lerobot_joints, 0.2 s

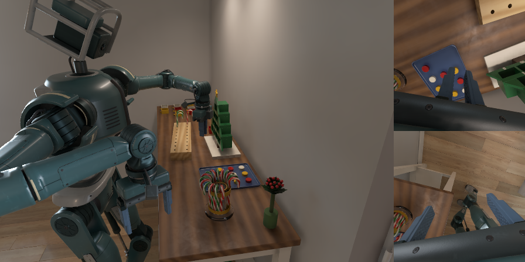R joints 113 90 -108 134 -87 93 -86, 302 -344 240, 0 0 -100, -77 -64 0, 96. L joints 77 61 -79 115 -96 91 28, 412 265 194, 1 -1 -100, 42 91 0, 18. Torso joints 472. Base. Camera 458 -819 679, -6 91 -40, 100 6 -3
{"right_j1.pos": 112.6, "right_j2.pos": 89.6, "right_j3.pos": -107.8, "right_j4.pos": 133.7, "right_j5.pos": -86.6, "right_j6.pos": 93.2, "right_j7.pos": -85.8, "right_grip.pos": 87, "left_j1.pos": 77.0, "left_j2.pos": 61.5, "left_j3.pos": -79.1, "left_j4.pos": 114.7, "left_j5.pos": -95.9, "left_j6.pos": 91.5, "left_j7.pos": 27.5, "left_grip.pos": 16, "t1.pos": 471.7, "forward.pos": 0.0, "left.pos": 0.0, "turn_left.pos": 0.0}

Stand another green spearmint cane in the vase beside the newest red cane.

{"right_j1.pos": 112.6, "right_j2.pos": 89.6, "right_j3.pos": -107.8, "right_j4.pos": 133.7, "right_j5.pos": -86.7, "right_j6.pos": 93.2, "right_j7.pos": -85.8, "right_grip.pos": 87, "left_j1.pos": 74.8, "left_j2.pos": 71.8, "left_j3.pos": -77.5, "left_j4.pos": 117.9, "left_j5.pos": -95.2, "left_j6.pos": 90.4, "left_j7.pos": 47.5, "left_grip.pos": 16, "t1.pos": 471.7, "forward.pos": 0.0, "left.pos": 0.0, "turn_left.pos": 0.0}
